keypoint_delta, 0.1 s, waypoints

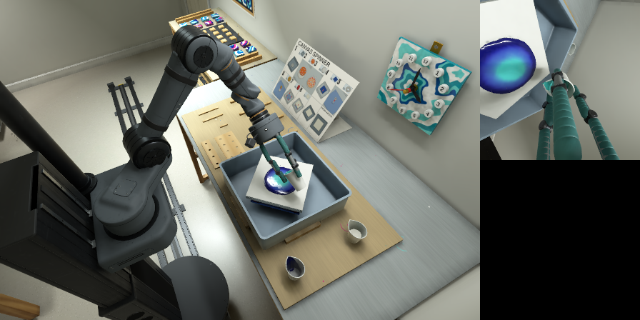R 107 715 517, 46 66 -59, 89 -38 26, 50. Base. Camera 1737, -7 77 63, 100 9 0

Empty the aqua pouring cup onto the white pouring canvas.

R548494415464537549464554528 B500500500
